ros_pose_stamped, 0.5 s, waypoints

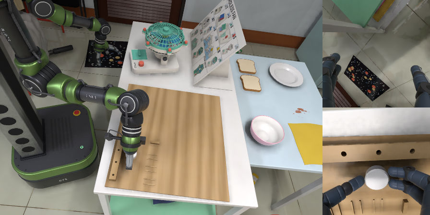R 358 -522 810, 2 5 -100, 34 94 5, 38, tips 0 -27 129, 12 27 130, -12 27 130. L 420 307 555, 37 11 -92, -89 -25 -39, 126, tips 0 75 145, 12 -74 147, -12 -74 147. Base. Camera 258 -885 1578, 28 55 -79, 94 -32 11
right_pose: {position: {x: 0.3577, y: -0.5221, z: 0.8100}, orientation: {x: 0.172, y: 0.985, z: 0.025, w: 0.004}}
right_gripper: {position: 0.0376}
right_thumb: {thumb_x: 0.0000, thumb_y: -0.0274, thumb_z: 0.1287}
right_index: {index_x: 0.0115, index_y: 0.0271, index_z: 0.1304}
right_middle: {middle_x: -0.0115, middle_y: 0.0274, middle_z: 0.1303}
left_pose: {position: {x: 0.4197, y: 0.3070, z: 0.5546}, orientation: {x: -0.781, y: 0.593, z: -0.118, w: 0.158}}
left_gripper: {position: 0.1261}
left_thumb: {thumb_x: 0.0000, thumb_y: 0.0751, thumb_z: 0.1455}
left_index: {index_x: 0.0115, index_y: -0.0740, index_z: 0.1466}
left_middle: {middle_x: -0.0115, middle_y: -0.0740, middle_z: 0.1466}
base: {forward: 0.0000, left: 0.0000, turn_left: 0.000}

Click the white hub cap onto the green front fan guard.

right_pose: {position: {x: 0.3579, y: -0.5219, z: 0.8100}, orientation: {x: 0.172, y: 0.985, z: 0.025, w: 0.004}}
right_gripper: {position: 0.0163}
right_thumb: {thumb_x: 0.0000, thumb_y: -0.0126, thumb_z: 0.1222}
right_index: {index_x: 0.0115, index_y: 0.0159, index_z: 0.1262}
right_middle: {middle_x: -0.0115, middle_y: 0.0163, middle_z: 0.1264}
left_pose: {position: {x: 0.4197, y: 0.3069, z: 0.5546}, orientation: {x: -0.781, y: 0.593, z: -0.117, w: 0.157}}
left_index: {index_x: 0.0115, index_y: -0.0741, index_z: 0.1465}
left_middle: {middle_x: -0.0115, middle_y: -0.0741, middle_z: 0.1465}
base: {forward: 0.0000, left: -0.0001, turn_left: 0.000}
